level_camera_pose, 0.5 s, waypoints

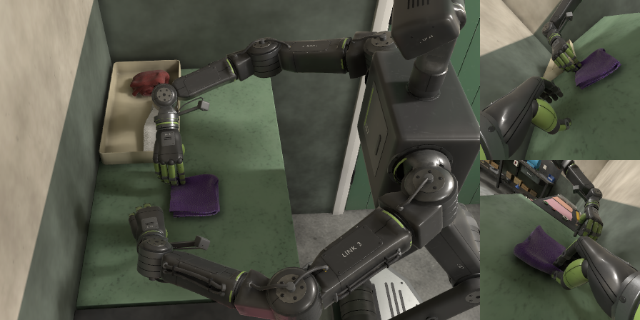R -158 1069 907, 10 95 -29, 6 -30 -95, 4, tips 16 29 124, 22 48 125, 3 48 126, -13 47 122, -28 49 110. L -201 1047 728, -13 93 34, 22 36 -91, 50, tips 15 -14 124, 21 -79 125, 4 -79 125, -13 -80 122, -28 -82 109. Base. Camera 1959, 0 74 68, 100 0 0
R461767477510595471506470405004t500500500i500500500m500500500r500500500l500500500 L450762432487593534522536409050t500500500i500500500m500500500r500500500l500500500 B500500500

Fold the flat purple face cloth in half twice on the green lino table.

R460767477509595472506471404067t499474501i499542500m501540499r500537501l501536501 Li500499500 B500501500
